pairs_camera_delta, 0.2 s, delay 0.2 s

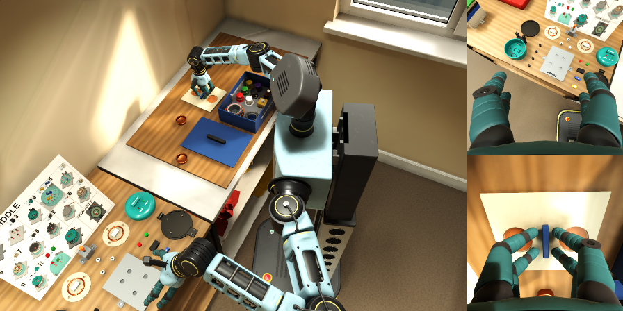R -143 -298 1787, 7 57 82, 84 41 -36, 20, tips 19 -18 131, 19 18 131, -19 18 131, -19 -18 131. L -203 331 1015, -55 44 71, 6 -82 56, 112, tips 19 66 131, 19 -66 131, -19 -66 131, -19 66 131. Base. Camera 1316, -7 -57 -82

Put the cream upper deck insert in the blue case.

R: position x=+0 y=+1 z=+0 rotation rx=+0.1 ry=+0.0 rz=+0.0 grip=-15 thumb thumb_x=+0 thumb_y=+9 thumb_z=+0 index index_x=+0 index_y=-8 index_z=+0 middle middle_x=+0 middle_y=-8 middle_z=+0 ring ring_x=+0 ring_y=+9 ring_z=+0 | L: position x=+0 y=+0 z=+0 | base forward=+0 left=+0 turn_left=+0.0
